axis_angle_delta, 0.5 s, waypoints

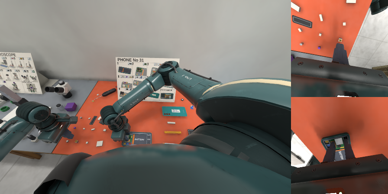R 325 -79 21, -12 -15 -98, 80 -60 -1, 25. L 456 154 79, 0 0 -100, -79 62 -1, 0. Base. Head -34 47. Camera 95 -45 558, 56 -39 -73, -56 -83 0

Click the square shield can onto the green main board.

right position: 0.0 0.0 0.7
left gripper: 0.0
base: 0.0 0.0 0.0
head: 0.1 0.0
